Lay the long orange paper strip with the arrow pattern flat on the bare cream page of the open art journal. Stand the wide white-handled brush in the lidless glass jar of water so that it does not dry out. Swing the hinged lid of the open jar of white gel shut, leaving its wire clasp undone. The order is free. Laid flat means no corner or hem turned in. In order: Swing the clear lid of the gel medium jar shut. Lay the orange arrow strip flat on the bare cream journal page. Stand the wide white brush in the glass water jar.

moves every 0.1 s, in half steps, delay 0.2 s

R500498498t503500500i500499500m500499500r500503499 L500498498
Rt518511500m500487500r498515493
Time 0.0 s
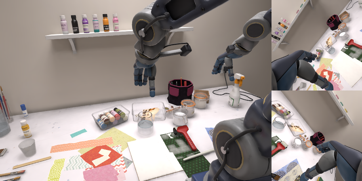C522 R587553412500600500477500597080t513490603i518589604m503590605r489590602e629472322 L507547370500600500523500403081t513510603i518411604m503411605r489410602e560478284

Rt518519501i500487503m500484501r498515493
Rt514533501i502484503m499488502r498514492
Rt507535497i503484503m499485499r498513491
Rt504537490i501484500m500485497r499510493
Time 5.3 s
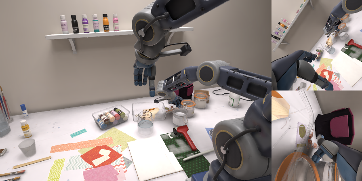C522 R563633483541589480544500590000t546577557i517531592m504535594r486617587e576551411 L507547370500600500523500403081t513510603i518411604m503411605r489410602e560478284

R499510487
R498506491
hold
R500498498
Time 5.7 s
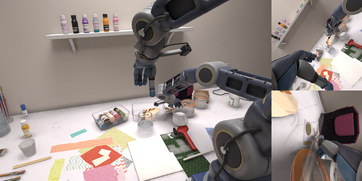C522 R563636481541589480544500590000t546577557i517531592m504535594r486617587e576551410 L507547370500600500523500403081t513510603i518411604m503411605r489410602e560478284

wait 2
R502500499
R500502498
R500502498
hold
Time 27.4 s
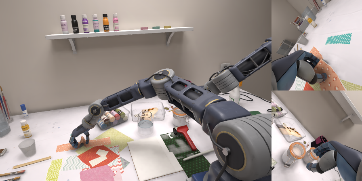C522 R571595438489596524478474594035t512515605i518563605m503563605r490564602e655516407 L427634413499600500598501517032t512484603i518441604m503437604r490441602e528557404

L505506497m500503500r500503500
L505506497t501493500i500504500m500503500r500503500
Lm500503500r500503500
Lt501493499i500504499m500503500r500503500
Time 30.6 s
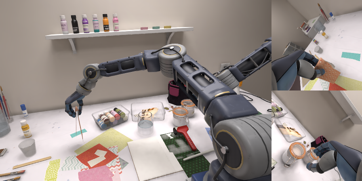C522 R571595438489596524478474594035t512515605i518563605m503563605r490564602e655516407 L427591413499600500598501517009t513473604i518452606m503451605r490457602e533533401

L507498497500504498500i500501500
L524498493501512496500m500501500
L544496488501520496500e532458493
L561496484501526496500t500499500
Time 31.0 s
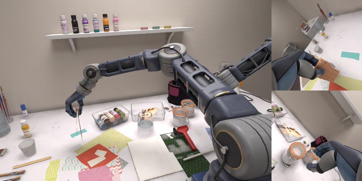C522 R571595438489596524478474594035t512515605i518563605m503563605r490564602e655516407 L430591413500600500599500514008t513473604i518453606m503451605r490457602e535531401

L572498482499532494500r500501500
L579498479500534492500i500501500
L579498479500536492500
L579498477500536492500m500501500e518414442
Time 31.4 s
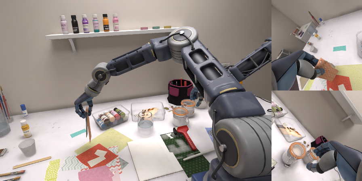C522 R571595438489596524478474594035t512515605i518563605m503563605r490564602e655516407 L447591409505600500599495488007t513472604i518453606m504452605r490458603e543514395

L581498478502534492500t500499500e513420437
L584500476502534492500e506424430
L582502474500534492500i500501500r500501500e499430424
L582504474500534492500e495440425
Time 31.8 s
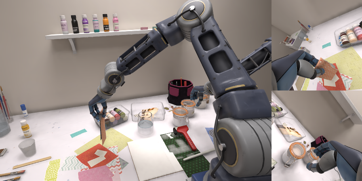C522 R571595438489596524478474594035t512515605i518563605m503563605r490564602e655516407 L464591404510599499592490463006t513471605i518453606m504453605r490458602e546496381

L582504474502534492500t499499500e496450429
L581506472502532492500i500501499m500501500e495458435
L579508471500530492500
L579508471500530492500t500499500
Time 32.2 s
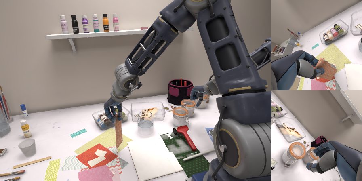C522 R571595438489596524478474594035t512515605i518563605m503563605r490564602e655516407 L480593400514599497582486444005t513471605i518454606m504453605r490459603e546484365

L581508470501530494500
L581510470501528494500
L576510473499526494500i500501500
L565508476499524494500r500501500
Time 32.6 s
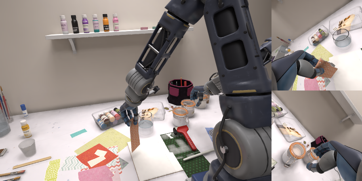C522 R571595438489596524478474594035t512515605i518563605m503563605r490564602e655516407 L500595393518598493565483426004t512470605i518455605m504454605r490459603e547479354

L548506480501518496500
L525502489
L507500496500502498500
hold
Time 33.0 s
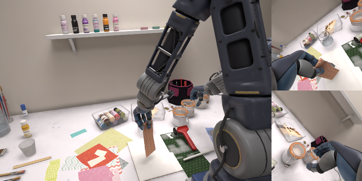C522 R571595438489596524478474594035t512515605i518563605m503563605r490564602e655516407 L508596390520598492557482420003t512470605i518455605m504454605r490460603e549477351

hold
hold
hold
hold
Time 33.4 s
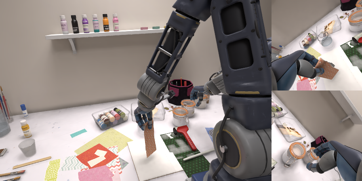C522 R571595438489596524478474594035t512515605i518563605m503563605r490564602e655516407 L508596390520598492557481420003t512470605i518455605m504454605r490460603e548477351

L491506512505500503500
L481514526510500509500
L476518533514500509500
L475516535516500510500
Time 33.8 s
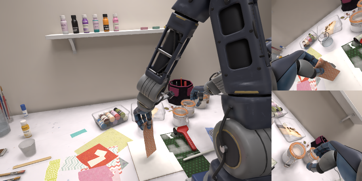C522 R571595438489596524478474594035t512515605i518563605m503563605r490564602e655516407 L506598393518598495557486419003t512470605i518455605m504454605r490460603e548479355

L473516537516500512500
L473516537516500512500
L473518535516500512500
L475518535516500512500
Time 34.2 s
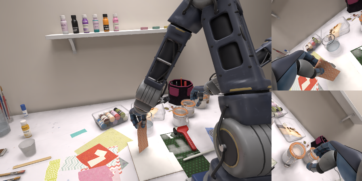C522 R571595438489596524478474594035t512515605i518563605m503563605r490564602e655516407 L500602402510599506558500418003t512470605i518455605m504454605r490460603e548486368

L475518535516500510500
L476518531513500507500
L488518516500500500500
L500518500486500491500t500499500
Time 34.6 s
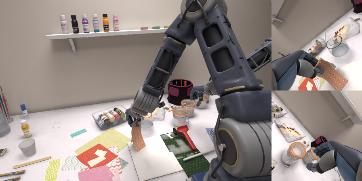C522 R571595438489596524478474594035t512515605i518563605m503563605r490564602e655516407 L494607410502599517557512419003t512470605i518455605m504454605r490460603e548495379

L507520489475500482500
L509520486472500479500
L510518484472500481500m500501500
L510518484473500483500i500501500e463492481
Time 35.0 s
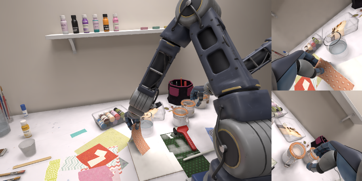C522 R571595438489596524478474594035t512515605i518563605m503563605r490564602e655516407 L495611408514599502557493418003t512470605i518455605m504454605r490460603e543494378

L514516477480500487500
L520514468489500493500r500501500
L528512461t500499500
L530512458502500500500
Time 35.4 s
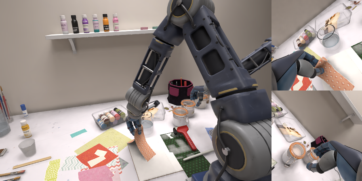C522 R571595438489596524478474594035t512515605i518563605m503563605r490564602e655516407 L499615403523597487556476421002t512470605i518455605m504455605r490460603e539493375

L531510456504500501500i500501500
L529510455503500503500t500498499
L526510459503500503500m500501500
L523508464
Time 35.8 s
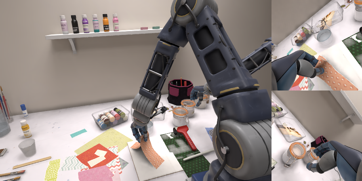C522 R571595438489596524478474594035t512515605i518563605m503563605r490564602e655516407 L505617394522597489556478420002t513470605i518456605m504455605r490461603e542494377

L515504479502500500500
hold
L500500498
hold
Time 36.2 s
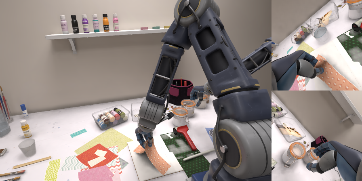C522 R571595438489596524478474594035t512515605i518563605m503563605r490564602e655516407 L508619390521597490556480420001t513469604i518456606m504456605r490461603e544495379

hold
L499508504505506505500
L498518510510512511500
L495526511512516511500
L493526511514516511500
